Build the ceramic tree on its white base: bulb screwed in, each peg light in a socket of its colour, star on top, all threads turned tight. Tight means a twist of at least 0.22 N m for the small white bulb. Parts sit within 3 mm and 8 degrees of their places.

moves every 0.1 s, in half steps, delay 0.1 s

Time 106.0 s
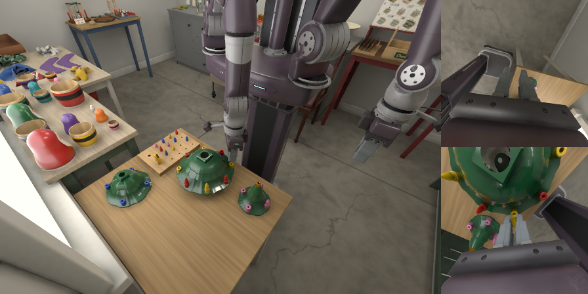C545 R508637373500600500490500599012e506511387 L591596338500600500443500418022e581475363

R499500502
R498506501
R498510501
R498510501
R499510502
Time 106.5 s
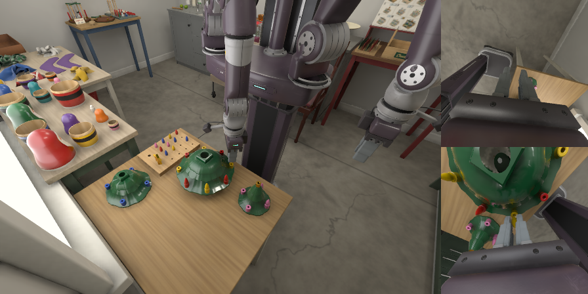C545 R508639372500600500490500599012e506513386 L591596338500600500443500418022e581475363

R499510504
R499510504
R499510502
R499510502
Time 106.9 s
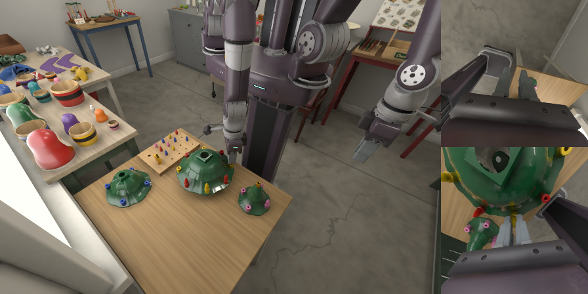C545 R508641373500600500490500599012e506514386 L591596338500600500443500418022e581475363

R499510502
R499510502
R499508502500500500510
hold
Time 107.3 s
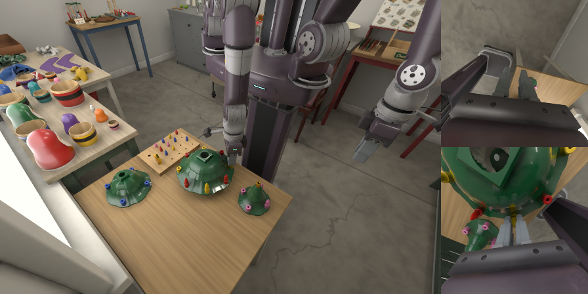C545 R508644373500600500490500599012e506517385 L591596338500600500443500418022e581475363

hold
hold
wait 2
R499476502
R495452503
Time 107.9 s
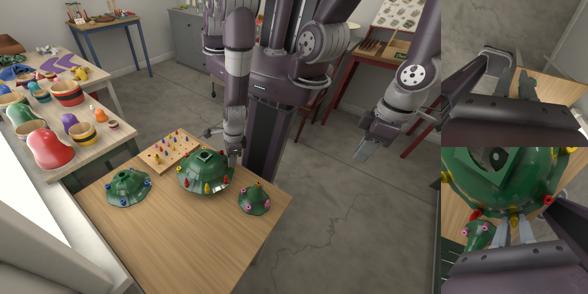C545 R508643373500600500490500599022e506516385 L591596338500600500443500418022e581475363

R476434512
R452430521500498500500
R425446530
R403470539502498501500
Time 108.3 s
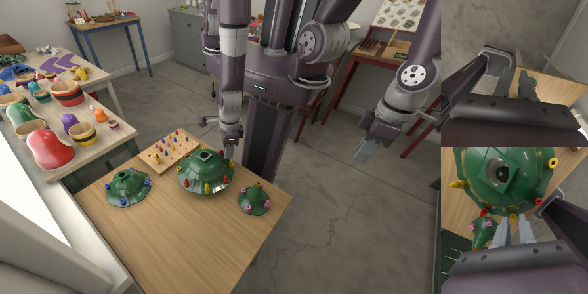C545 R501630375500600499489501599022e497503390 L591596338500600500443500418022e581475363

R392490541502498501500
R392500541500496500500
R392508541500496500500
R393514540
